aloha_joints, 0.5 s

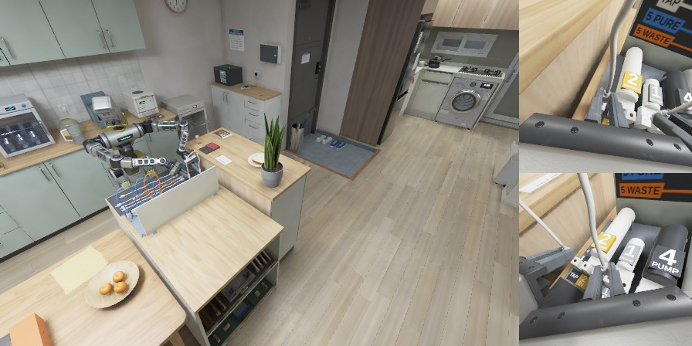R joints 83 -7 -100 56 -131 33 52, 623 178 87, 65 50 -57, 60 -80 -1, 13. L joints 88 51 -105 97 -152 52 84, 624 282 84, 81 12 -58, 15 -99 0, 13. Torso joints 350. Base. Camera 1972 -505 1151, -53 60 -60, 75 66 0
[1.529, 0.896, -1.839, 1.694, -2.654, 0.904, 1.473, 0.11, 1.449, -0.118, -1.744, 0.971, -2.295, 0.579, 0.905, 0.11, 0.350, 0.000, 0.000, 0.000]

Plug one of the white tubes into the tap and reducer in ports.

[1.523, 0.900, -1.836, 1.696, -2.662, 0.903, 1.476, 0.00, 1.444, -0.121, -1.748, 0.966, -2.304, 0.575, 0.907, 0.00, 0.351, 0.000, 0.000, 0.000]
